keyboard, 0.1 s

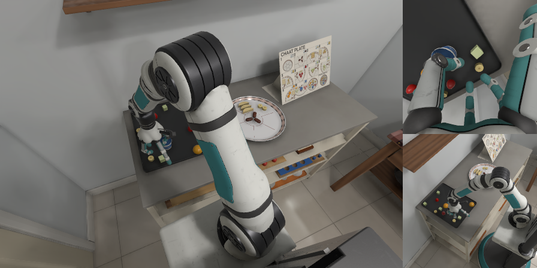R -205 710 482, 1 100 0, -94 1 -35, 47, tips 0 -32 146, 113 -36 129, 19 26 147, -19 25 147, -110 -36 131. Base. Camera 1639, 0 79 61, 100 0 0

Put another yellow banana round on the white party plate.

> a10 f4 s6
